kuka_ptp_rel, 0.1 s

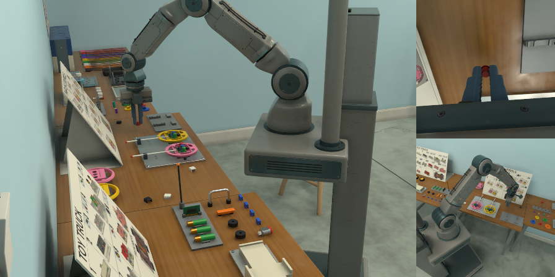R joints -3 44 -13 93 13 45 44, 618 -55 46, 1 0 -100, -86 -51 -1, 11. Torso joints 471. Base. Camera -95 1601 674, 24 -90 -37, -97 -25 -3

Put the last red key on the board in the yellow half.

PTP_REL {A1 -0.89, A2 -2.58, A3 -0.21, A4 3.80, A5 -0.19, A6 -1.24, A7 0.30}
GRIP(0.8)
